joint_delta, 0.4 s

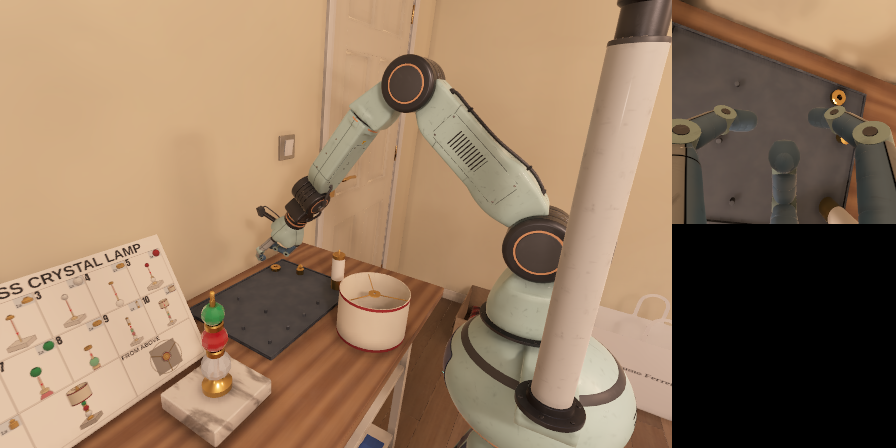R joints -1 38 104 101 -5 1, 631 -11 145, 54 -8 -84, -20 -98 -4, 44, tips 0 -36 140, 30 17 147, 18 -10 95. Torso joints 321. Base. Camera 13 726 612, 46 -81 -35, -86 -51 7

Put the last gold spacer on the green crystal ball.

R534598375488427596499t500500501i500500500m500500500 B500500500
